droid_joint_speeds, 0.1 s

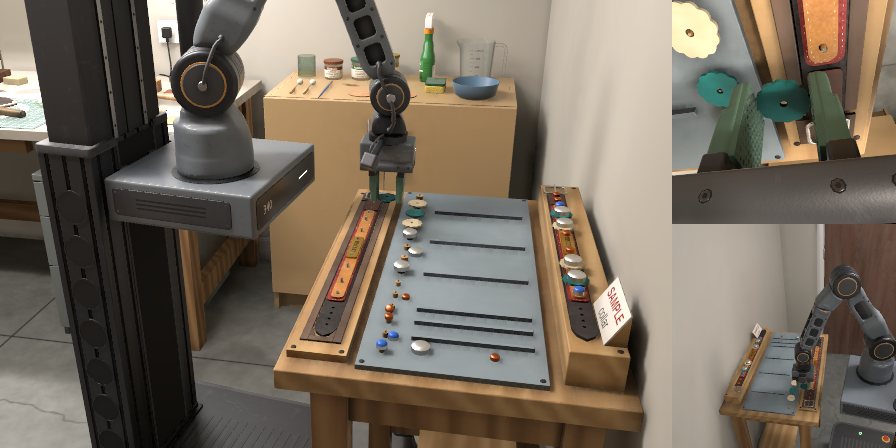R joints -19 23 136 1 21 -80, 355 101 47, 0 1 -100, -99 -13 0, 34. Torso joints 526. Base. Camera 654 -1089 528, -29 87 -41, 95 32 -1

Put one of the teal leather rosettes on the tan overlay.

[0.50, -0.14, 0.33, 0.00, -0.19, -0.50, 0.74, 0.000, 0.000, 0.000, 0.00]
